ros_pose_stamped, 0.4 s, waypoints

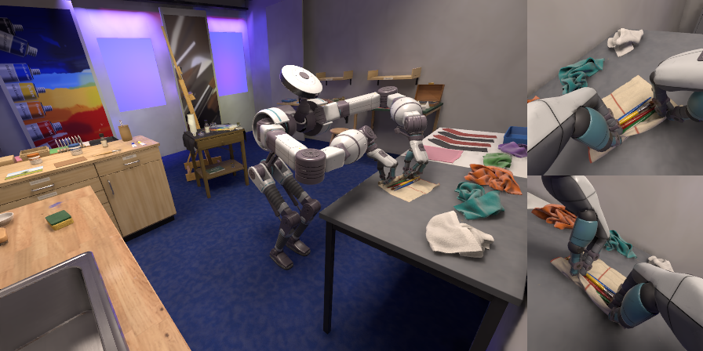R 638 87 838, 3 10 -99, 100 -8 3, 0, tips 21 48 154, 29 65 155, 6 61 154. L 692 204 849, -30 -6 -95, -89 38 26, 0, tips 20 -49 154, 30 -65 156, 6 -63 154. Base. Camera 1107 -1068 1407, -72 57 -41, 65 76 -8
right_pose: {position: {x: 0.6383, y: 0.0866, z: 0.8384}, orientation: {x: -0.733, y: -0.678, z: -0.045, w: 0.025}}
right_gripper: {position: 0.0000}
right_thumb: {thumb_x: 0.0207, thumb_y: 0.0484, thumb_z: 0.1538}
right_index: {index_x: 0.0287, index_y: 0.0648, index_z: 0.1555}
right_middle: {middle_x: 0.0063, middle_y: 0.0614, middle_z: 0.1538}
left_pose: {position: {x: 0.6924, y: 0.2038, z: 0.8489}, orientation: {x: 0.554, y: -0.818, z: -0.062, w: 0.142}}
left_gripper: {position: 0.0000}
left_thumb: {thumb_x: 0.0204, thumb_y: -0.0486, thumb_z: 0.1542}
left_index: {index_x: 0.0304, index_y: -0.0646, index_z: 0.1556}
left_middle: {middle_x: 0.0057, middle_y: -0.0627, middle_z: 0.1542}
base: {forward: 0.0000, left: 0.0000, turn_left: 0.000}

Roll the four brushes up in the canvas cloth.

right_pose: {position: {x: 0.6454, y: 0.0858, z: 0.8404}, orientation: {x: -0.734, y: -0.675, z: -0.025, w: 0.067}}
right_thumb: {thumb_x: 0.0236, thumb_y: 0.0683, thumb_z: 0.1470}
right_index: {index_x: 0.0285, index_y: 0.0492, index_z: 0.1494}
right_middle: {middle_x: 0.0066, middle_y: 0.0582, middle_z: 0.1525}
left_pose: {position: {x: 0.6968, y: 0.2027, z: 0.8489}, orientation: {x: 0.553, y: -0.814, z: -0.081, w: 0.158}}
left_thumb: {thumb_x: 0.0221, thumb_y: -0.0594, thumb_z: 0.1511}
left_index: {index_x: 0.0294, index_y: -0.0548, index_z: 0.1524}
left_middle: {middle_x: 0.0061, middle_y: -0.0612, middle_z: 0.1537}
